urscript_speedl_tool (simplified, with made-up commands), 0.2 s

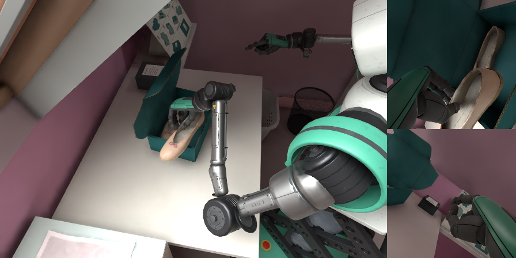R 263 684 950, -67 74 1, -74 -67 4, 0, tips 33 78 94, 29 110 121, 6 40 64, -10 38 59, -22 37 55. L -52 674 551, -24 94 -24, 71 0 -70, 0, tips 15 -38 124, 21 -52 125, 3 -54 125, -13 -47 121, -27 -49 109. Base. Camera 1539, -1 78 62, 100 2 0

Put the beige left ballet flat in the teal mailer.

right: speedl(in_tool([0.000, 0.000, 0.000, 0.00, 0.00, 0.00]), a=5)
right: rq_move(254)
right: set_thumb([0.000, 0.000, 0.000])
right: set_index([0.000, 0.000, 0.000])
right: set_middle([0.000, 0.000, 0.000])
right: set_ring([0.000, 0.000, 0.000])
right: set_little([0.000, 0.000, 0.000])
left: speedl(in_tool([0.212, -0.129, -0.053, -0.21, 0.00, -0.53]), a=5)
left: rq_move(254)
left: set_thumb([0.000, 0.000, 0.000])
left: set_index([0.000, 0.000, 0.000])
left: set_middle([0.000, 0.000, 0.000])
left: set_ring([0.000, 0.000, 0.000])
left: set_little([0.000, 0.000, 0.000])
set_base([0.000, 0.000, 0.00])
